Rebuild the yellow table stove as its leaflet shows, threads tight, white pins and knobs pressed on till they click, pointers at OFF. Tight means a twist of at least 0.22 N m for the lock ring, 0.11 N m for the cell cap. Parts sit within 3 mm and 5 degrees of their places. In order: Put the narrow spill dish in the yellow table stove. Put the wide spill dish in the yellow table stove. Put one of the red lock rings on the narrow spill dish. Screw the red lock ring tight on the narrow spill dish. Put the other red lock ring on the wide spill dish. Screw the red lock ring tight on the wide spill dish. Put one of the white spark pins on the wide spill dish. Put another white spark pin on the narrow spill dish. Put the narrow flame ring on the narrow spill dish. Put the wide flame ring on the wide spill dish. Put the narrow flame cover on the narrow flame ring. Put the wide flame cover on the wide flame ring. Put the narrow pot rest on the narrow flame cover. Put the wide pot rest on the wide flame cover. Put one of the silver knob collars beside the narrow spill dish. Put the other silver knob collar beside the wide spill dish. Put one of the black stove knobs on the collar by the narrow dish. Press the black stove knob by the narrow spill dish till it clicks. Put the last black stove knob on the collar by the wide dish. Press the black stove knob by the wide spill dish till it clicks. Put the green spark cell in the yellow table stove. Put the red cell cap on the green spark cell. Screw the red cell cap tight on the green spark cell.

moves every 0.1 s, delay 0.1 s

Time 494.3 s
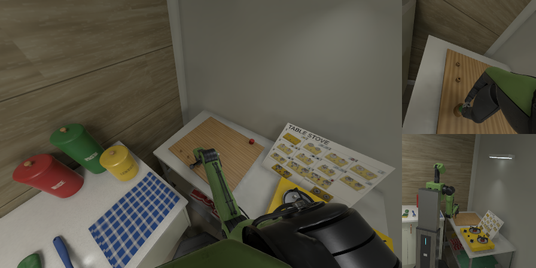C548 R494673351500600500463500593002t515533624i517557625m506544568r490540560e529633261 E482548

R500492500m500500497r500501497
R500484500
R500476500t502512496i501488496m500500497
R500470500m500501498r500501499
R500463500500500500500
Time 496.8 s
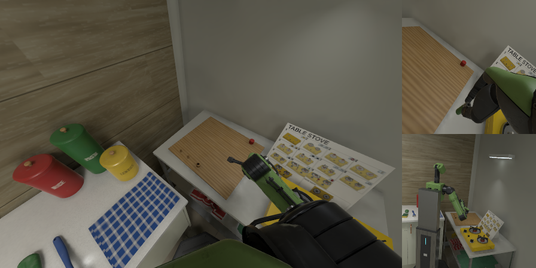C548 R553643324499600500557500582002t515534624i516557625m507545564r490542556e587619252 E482548

hold
hold
B500500495
B500500485
B500500473
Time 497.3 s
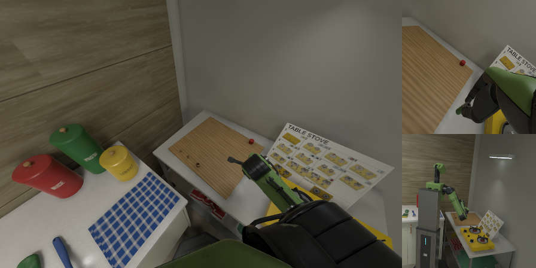C548 R553643324500600500557500582002t515534624i516557625m507545564r490542556e587619252 E482548

B500500461
R501499499 B500500451
B500500442
B500500434
R500500499 B500500427
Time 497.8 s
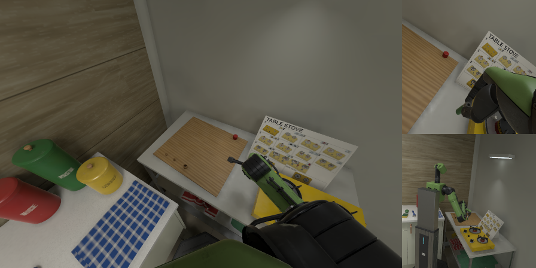C548 R554643324500600500557500582002t515534624i516557625m507545564r490542556e587618254 E482548

B500500422
R501500499500500500500 B500500419
B500500416
R500500500 B500500417
B500500418
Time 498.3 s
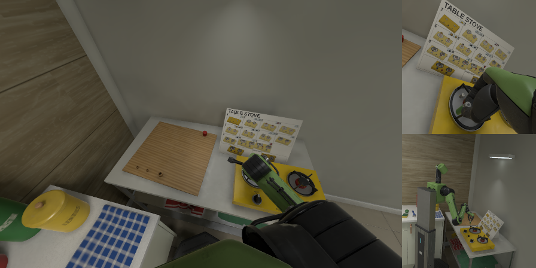C548 R554643324500600500557500582002t515534624i516557625m507545564r490542556e587618254 E482548

B500500421
B500500425
B500500431
B500500438
Rt500511497i502487495m500500499r499501500 B500500447
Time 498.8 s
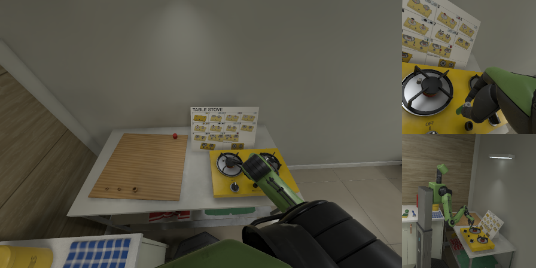C548 R554643324500600500557500582002t515534624i516557625m507545564r490542556e587618253 E482548

B500500457
B500500469
R499499501 B500500480
B500500491
hold
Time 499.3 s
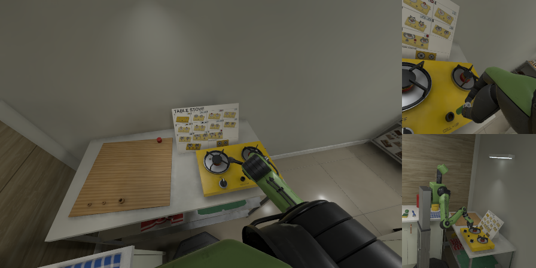C548 R553643324500600500557500582003t514533624i516557625m507545563r489543556e587618252 E482548

R499500500
hold
hold
Rt502512497i502488496
hold
hold
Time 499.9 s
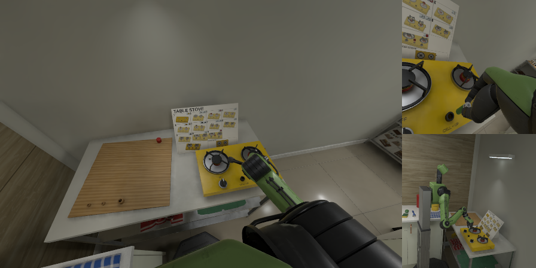C548 R553643324500600500557500582003t515533624i516557625m507545563r489543556e587619252 E482548

hold
R500509500500496500500
R500518501500492500500
R501522501500491500500
R500519501500491500500
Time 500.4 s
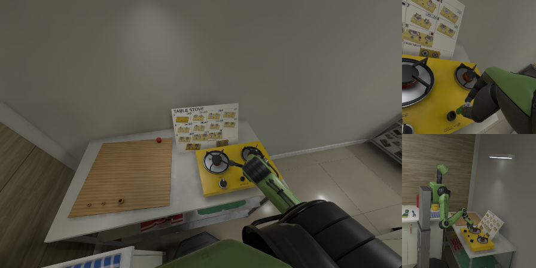C548 R553648324500600500551500586002t515533624i516557626m507545563r489543556e588618249 E482548

R500516500500492500500
R499514499500494500500
R500511499500495500500
R499509500500496500500
R500505500
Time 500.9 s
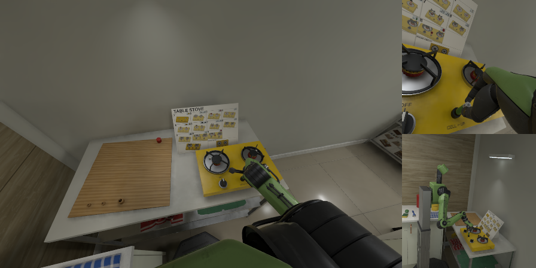C548 R554655324500600500541500591002t515533624i516557626m507545563r489543556e590617244 E482548

hold
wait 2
R500500500
R500501501
R500503501
R499503500
